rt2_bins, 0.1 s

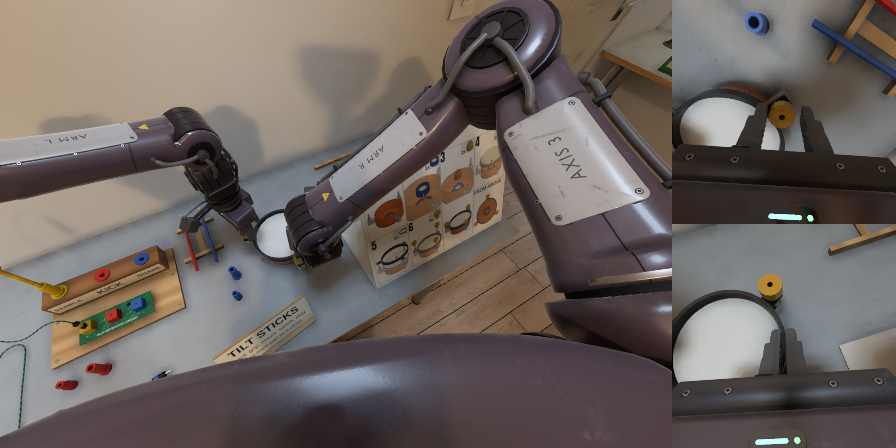R 482 6 866, 68 9 -73, 12 -99 0, 4. L 484 165 872, 0 0 -100, 73 69 0, 37. Base. Camera 126 -9 1429, 53 -8 -85, -14 -99 0

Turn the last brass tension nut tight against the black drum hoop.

0 128 128 128 128 128 128 255 128 128 128 127 128 168 170 128 128 128
